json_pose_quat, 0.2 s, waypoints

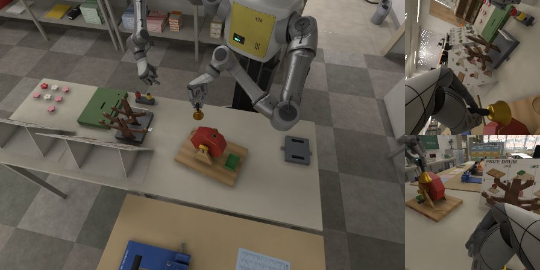R 472 -332 161, -25 52 -82, 91 42 -1, 0, tips 23 48 87, 19 52 134, 7 47 81, -11 43 72. L 548 3 276, 43 32 -84, -62 78 -2, 3, tips 16 -36 134, 18 -62 136, 7 -49 68, -12 -46 60. Camera 1058 410 1039, -44 -32 -84, -60 80 0
{"right": {"position": [0.472, -0.332, 0.161], "rotation": [0.255, -0.514, -0.803, -0.159], "gripper": 0.000, "thumb": [0.023, 0.048, 0.087], "index": [0.019, 0.052, 0.134], "middle": [0.007, 0.047, 0.081], "ring": [-0.011, 0.043, 0.072]}, "left": {"position": [0.548, 0.003, 0.276], "rotation": [0.267, -0.317, 0.906, 0.084], "gripper": 0.003, "thumb": [0.016, -0.036, 0.134], "index": [0.018, -0.062, 0.136], "middle": [0.007, -0.049, 0.068], "ring": [-0.012, -0.046, 0.060]}}

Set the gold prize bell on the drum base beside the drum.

{"right": {"rotation": [0.256, -0.514, -0.803, -0.159], "thumb": [0.022, 0.047, 0.087], "ring": [-0.011, 0.043, 0.071]}, "left": {"position": [0.550, -0.007, 0.206], "rotation": [0.268, -0.323, 0.904, 0.082], "gripper": 0.000, "thumb": [0.018, -0.054, 0.128], "index": [0.020, -0.044, 0.128], "middle": [0.007, -0.048, 0.068], "ring": [-0.011, -0.046, 0.060]}}
